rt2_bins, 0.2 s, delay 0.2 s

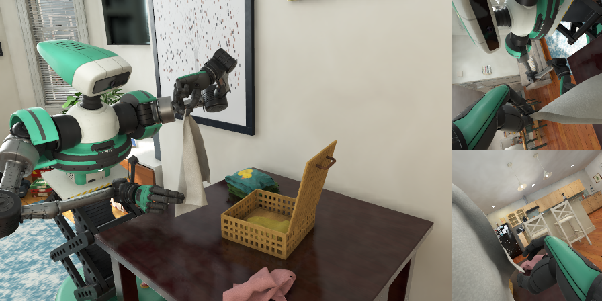R 540 -5 902, 75 63 -20, 66 -65 39, 36, tips 15 23 124, 24 73 125, 6 73 125, -10 40 65, -21 39 59. L 507 64 1136, 45 -65 -61, 82 57 0, 0, tips 13 -39 125, 25 -48 125, 7 -47 125, -10 -43 56, -22 -42 51. Camera 1264 -603 1352, -63 71 -32, 75 66 -3

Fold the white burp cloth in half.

0 134 132 126 129 127 128 154 128 128 128 128 128 128 128 128 128 128 128 128 128 128 128 128 128 128 128 128 128 255 128 128 128 128 128 128 128 128 128 128 128 128 128 128 128
